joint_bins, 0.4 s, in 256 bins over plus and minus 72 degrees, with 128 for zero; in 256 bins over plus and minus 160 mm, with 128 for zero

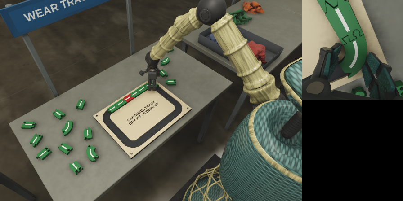R joints 137 8 -8 104 0 -32 -33, 730 -358 36, 1 0 -100, 37 -93 0, 59. Torso joints 636. Base. Camera 330 548 1090, 26 -57 -78, -91 -41 0

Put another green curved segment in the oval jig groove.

129 128 128 128 128 128 128 182 128 128 128 128
